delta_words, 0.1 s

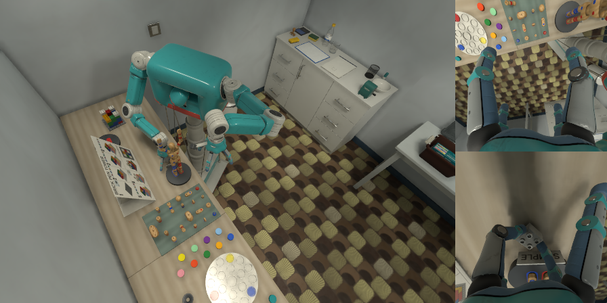R -316 1297 762, 0 100 0, 98 0 -21, 28, tips 0 -19 123, 96 0 108, 0 22 123, -92 0 112. L 2 804 495, 0 100 0, -91 0 41, 126, tips 0 73 123, 73 0 123, 0 -73 123, -73 0 123. Base. Camera 1321, 6 84 54, 100 -7 0

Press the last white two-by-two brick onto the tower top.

R left 2 up 24 away 2 tipaway 0 close 17t500523485i495500505m500466477r502500502 L right 0 B500500500
